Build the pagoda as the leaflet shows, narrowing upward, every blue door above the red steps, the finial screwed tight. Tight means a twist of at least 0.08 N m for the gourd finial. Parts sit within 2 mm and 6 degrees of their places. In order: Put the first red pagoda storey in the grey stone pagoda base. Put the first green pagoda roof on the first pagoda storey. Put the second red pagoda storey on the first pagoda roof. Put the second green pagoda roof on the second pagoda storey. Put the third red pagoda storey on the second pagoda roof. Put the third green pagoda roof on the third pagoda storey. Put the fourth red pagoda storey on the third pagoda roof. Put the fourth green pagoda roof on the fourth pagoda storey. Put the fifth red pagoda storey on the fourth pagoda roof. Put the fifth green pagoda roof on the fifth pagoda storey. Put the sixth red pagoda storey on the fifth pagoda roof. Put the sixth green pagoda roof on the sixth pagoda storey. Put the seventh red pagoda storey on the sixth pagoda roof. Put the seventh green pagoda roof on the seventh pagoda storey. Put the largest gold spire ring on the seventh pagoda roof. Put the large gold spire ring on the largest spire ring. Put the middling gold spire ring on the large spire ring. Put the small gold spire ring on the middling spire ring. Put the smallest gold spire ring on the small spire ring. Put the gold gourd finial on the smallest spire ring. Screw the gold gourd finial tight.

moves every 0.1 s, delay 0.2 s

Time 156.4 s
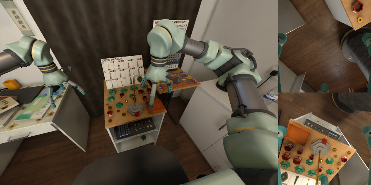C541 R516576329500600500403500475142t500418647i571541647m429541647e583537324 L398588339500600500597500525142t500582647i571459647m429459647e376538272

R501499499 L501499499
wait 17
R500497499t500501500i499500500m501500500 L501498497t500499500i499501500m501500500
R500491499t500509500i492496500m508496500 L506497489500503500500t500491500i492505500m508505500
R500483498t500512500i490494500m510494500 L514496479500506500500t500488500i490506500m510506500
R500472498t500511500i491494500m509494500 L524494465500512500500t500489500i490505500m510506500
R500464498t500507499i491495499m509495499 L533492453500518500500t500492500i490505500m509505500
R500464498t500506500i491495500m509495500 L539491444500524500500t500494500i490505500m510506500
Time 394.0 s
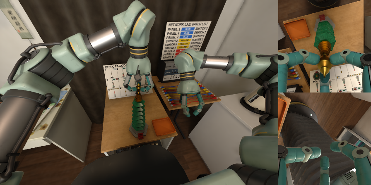C541 R556589311513580442517441421023t500484633i518510647m482511646e607536307 L497567325500600500412500452020t500518632i516491632m485491632e435531302

L499503498
L499503498
L499502498
hold
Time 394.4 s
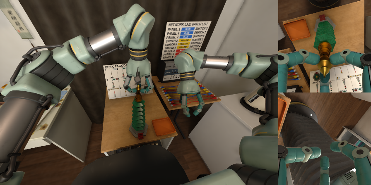C541 R556589311513580442517441421023t500484633i518510647m482511646e608536307 L497568325500600500412500452020t500518632i516491632m485491632e435533302

hold
L500499498
hold
Li493502496m507502496
hold
L499499498500501500500
L499499498500507500500
L499499498500517500500
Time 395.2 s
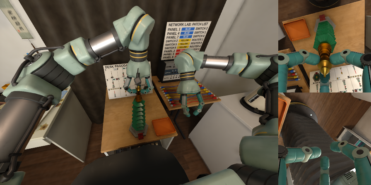C541 R556589311513580442517440421023t500484633i518510647m482511646e608536307 L497569325500600500412500452020t500518632i515491632m485491632e435533302

L500499499500535500500
L499499499500551500500
L499499499500563500500
L499499498500566499500
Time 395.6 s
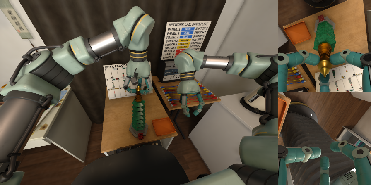C541 R556589311513580442517440421023t500484633i518510647m482511646e608536307 L497569325500600500403500475020t500518632i515491632m484491632e434531301

L500499498500567499500e498491497
L499499499500567500500
L499499499500568500500
L499499499500568500500
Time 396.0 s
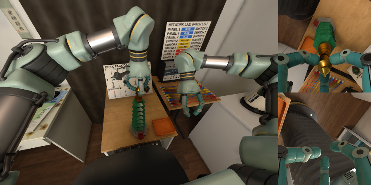C541 R556589311513580442517441421023t500484633i518510647m482511646e608536307 L497569325501600500408501540020t500518632i515491632m484491632e433528300

L500499498500567499500
L500499498500567499500
L499499498500567500500e502494498
L499499498501568500500
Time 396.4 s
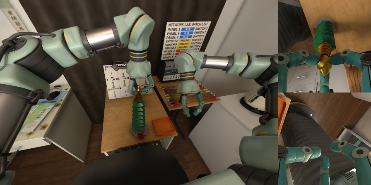C541 R556589311513580442517441421023t500484633i518510647m482511646e608536308 L497569325500600499464501593020t500518631i515491632m485491632e433524299

L500499498501568500500i494504497
L499499498500568499500
L499499498500567500500
L499499499500567500500
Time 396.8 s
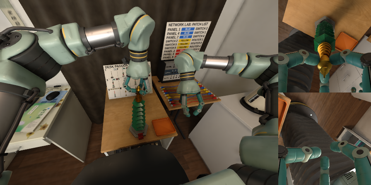C541 R556589311513580442517440421023t500484633i518510647m482511646e608536307 L497569325500600500550500586020t500518631i515491632m485491632e433520297

L499499499500567500500
L499499499500567500500
L499499498500567500500
L499499498500568500500e502498499
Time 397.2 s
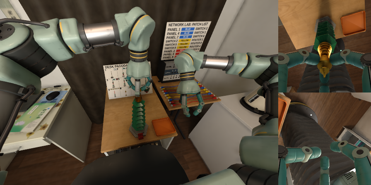C541 R556589311513580442517440421023t500484633i518510647m482511646e608536308 L497569325499600500594501535020t500518631i515491632m485491632e433517296

L499499498500568500500
L499499499500568500500
L499499499500567500500
L499499498500567500500
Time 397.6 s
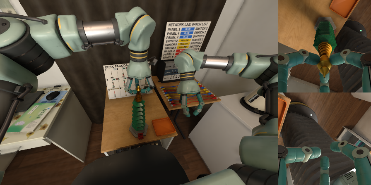C541 R556589311513580442517440421023t500484633i518510647m482511646e607536307 L497569325499600500586501449020t500518631i515491632m485491632e433515295

L499499498499567500500
L499499498499564500500
L499499499499546500500
hold
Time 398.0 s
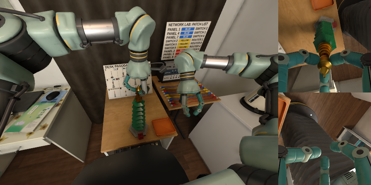C541 R556589311513580442517441421023t500484633i518510647m482511646e607536308 L497569325499600500525501403020t500518631i515491632m485491632e433513294

hold
hold
hold
Lt500498499i497502498m503501498
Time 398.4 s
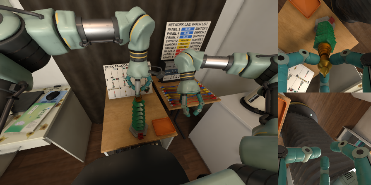C541 R556589311513580442517441421023t500484633i518510647m482511646e607536308 L497569325500600500494500400020t500518631i515491632m485491632e433513294

L499499498500497500500t500499500i499500500m501500500
L499499498500490500500t500502500i501499500m499499500
L499499498501479500500t500503500i502499500m498499500
L499499499501459500500t500503500i503498500m497499500e500507504
L499499498501442500500
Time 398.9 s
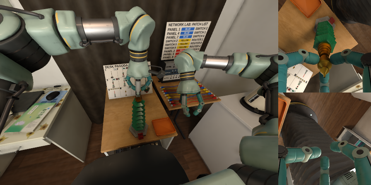C541 R556589311513580442517441421023t500484633i518510647m482511646e607536308 L497569325499600500501500400023t500520632i517491632m484490632e433513294

L499499498500429499500t500501500m498499500
L499499498500425500500t500501500
L499499499500423500500
L500498499500423500500
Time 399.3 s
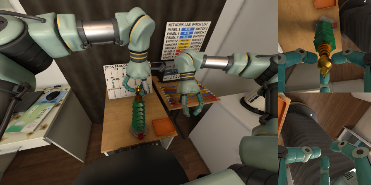C541 R556589311513580442517440421023t500484633i518510647m482511646e608536308 L497570325500600500570500429029t500522632i519489632m481489632e433515295

L500499498501423500500t500501501
L499499498501423500500m499500501e500510505
L499499498500423500500i501500500
L499499499500423500500
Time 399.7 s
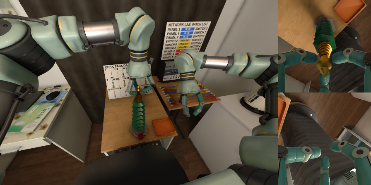C541 R556589311513580442517440421023t500484633i518510647m482511646e607536308 L497570325499600500599501511030t500523633i519489632m480489632e433517296

L499499499500423500500
L499499498500424500500
L499499498500424500500e501513505
L499498498500424500500
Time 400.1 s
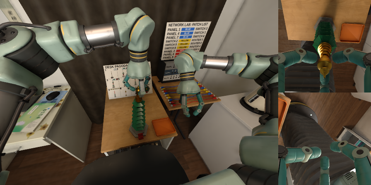C541 R556589311513580442517440421023t500484633i518510647m482511646e608536308 L497570325500600499553501585031t500523633i520489632m480489633e433520297

L499499498500423500500
L500499498500423500500
L500499498500423501500
L500499498500423501500e504515506
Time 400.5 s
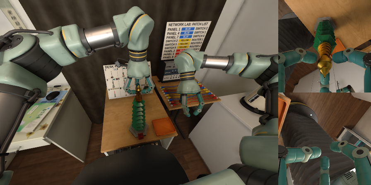C541 R556589311513580442517440421023t500484633i518510647m482511646e608536307 L497569325501600500467501594031t500523633i520489632m480489633e432523299

L499499498500423501500
L499499498501423500500
L499499499501423500500
L499499499500428500500
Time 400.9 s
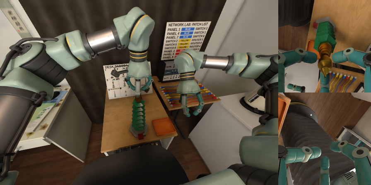C541 R556589311513580442517441421023t500484633i518510647m482511646e607536308 L497569325500600500410500543031t500523633i520489632m480489633e433527300

L499499498500448500500
L499499498
hold
hold
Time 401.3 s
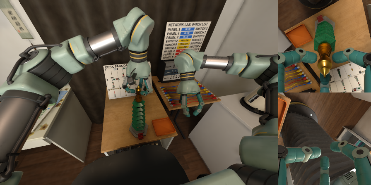C541 R556589311513580442517440421023t500484633i518510647m482511646e608536307 L497570325500600500406500467031t500523633i520489632m480489633e434532302

hold
Lt500495500i493504501m505502500
L499499499500503500500i491505501
L499499499500508500500t500495500i495502500m505503500
L499499499500517500500t500496500i500500499m501501500
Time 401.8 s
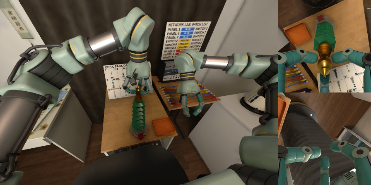C541 R556589311513580442517441421023t500484633i518510647m482511646e608536308 L497570325500600500406500466025t500521633i517490633m482489633e434532302

L499499499500535500500t500500499i496502497m503502498
L499499499500553500500t500498497i493504495m506503495e500493498
L499499499500566500500m506503496
L499498499500570499500t500497498i493504496m506502496
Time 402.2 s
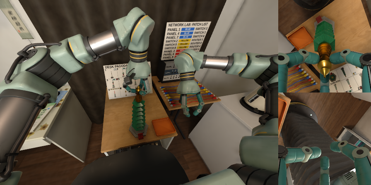C541 R556589311513580442517441421023t500484633i518510647m482511646e608536308 L497570325500600500400500491022t500519633i516491633m483491633e434530301

L499498499500571499500t500496498i492504496m507502497
L499498499500572499500i492505495m507503496
L499498499500572500500
L499498499500572500500
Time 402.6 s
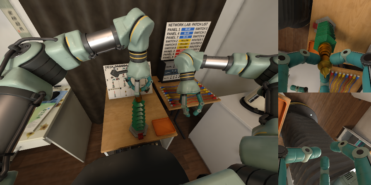C541 R556589311513580442517440421023t500484633i518510647m482511646e608536308 L497570325501600500432501574020t500519632i515492633m484491632e433526300

L500498499500571500500e503491497
L500498499500571500500
L500498499500571500500
L499498499500572500500
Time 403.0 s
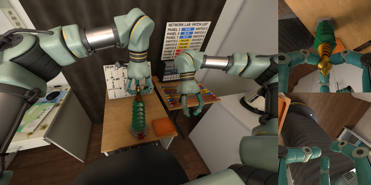C541 R556589311513580442517440421023t500484633i518510647m482511646e608536308 L497570325500600499509501600020t500519632i515492633m484491632e433522298

L500498499500572500500
L500498498500572500500
L500498498500571500500e502495498
L499498498500571500500
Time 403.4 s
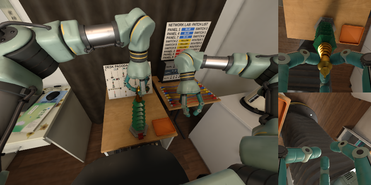C541 R556589311513580442517440421023t500484633i518510647m482511646e608536308 L497570325499600500580501560020t500519632i515492633m484491632e433518297

L499498498499571500500
L499498498500572500500
L500498498500572500500
L499498498500572499500
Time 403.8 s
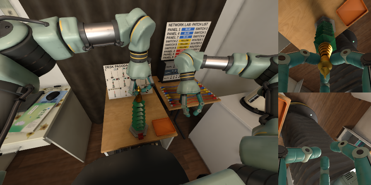C541 R556589311513580442517440421023t500484633i518510647m482511646e608536307 L497570325499600500598501481020t500519632i515492633m484491632e433516296

L499498498499571500500
L499498498499571500500e502499499
L499498498500571500500
L499498498500568500500
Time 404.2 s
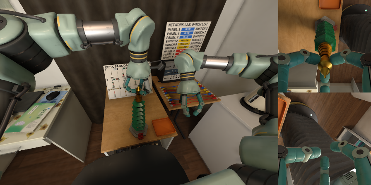C541 R556589311513580442517440421023t500484633i518510647m482511646e608536307 L497570325499600500551500414020t500519632i515492633m484491632e433514295

L499498498500549500500
hold
hold
Lt500498499i495504497m506501497
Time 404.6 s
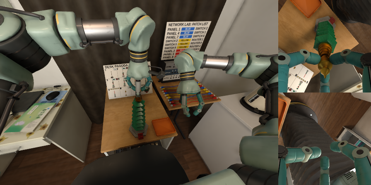C541 R556589311513580442517441421023t500484633i518510647m482511646e607536307 L497570325499600500491500400020t500519632i515492633m484491632e433513294

hold
hold
Li494503497
Lt500499499i497502498m503501498
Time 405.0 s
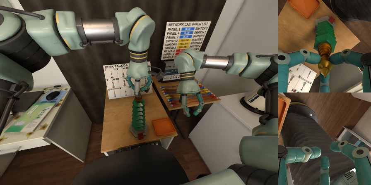C541 R556589311513580442517440421023t500484633i518510647m482511646e607536307 L497570325499600500490500400021t500519632i516492633m484491632e433513294

L499498498500499500500t500500499i499500500m500501500
L499498498500494500500t500502500i501499500m499499500
L499498498500486500500t500503500i502499500m498499500
L499498499500470500500t500504500i503498499m497498499
L499499499501453500500t500502500
L499499499501438500500i503498500m498499500
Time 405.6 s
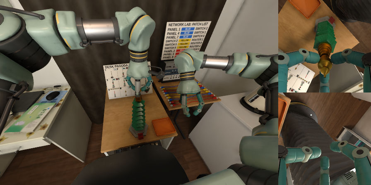C541 R556589311513580442517441421023t500484633i518510647m482511646e607536308 L497569325499600500499500400025t500522632i518491633m483490633e434513294

L499499498501431500500e500509505
L499499498500429500500i501499500
L499499498500429500500
L499499499500429500500
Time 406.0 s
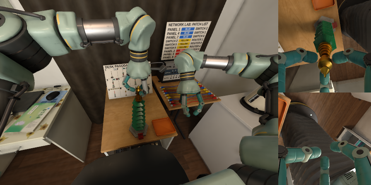C541 R556589311513580442517441421023t500484633i518510647m482511646e607536308 L497569325499600500564501423030t500523632i521489633m480488632e433515295

L499499498501428500500
L499499498501428500500
L499499498501428500500
L500499499500429500500
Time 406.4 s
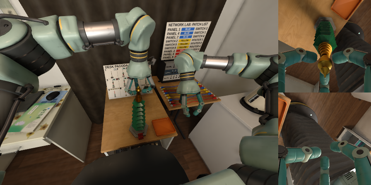C541 R556589311513580442517440421023t500484633i518510647m482511646e608536307 L497570325499600500600501496030t500523632i521489633m480488632e433517296

L499499499500429500500e501511505
L499499498500429500500
L499499498501428500500
L499499498501428500500
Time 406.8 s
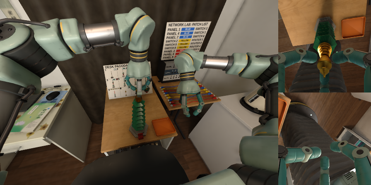C541 R556589311513580442517441421023t500484633i518510647m482511646e608536308 L497570325500600499577501564030t500523632i521489633m480488632e433518297

L500499498500428500500
L499499498500429500500e501513505
L499499499500429500500
L499499499500429500500
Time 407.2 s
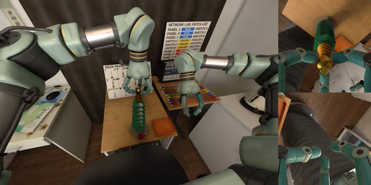C541 R556589311513580442517441421023t500484633i518510647m482511646e608536308 L497570325500600500494500600030t500523632i521489633m480488632e433522298

L500499498500428500500
L500499498500428500500
L500499498500428500500e504514505
L499499499500429500500
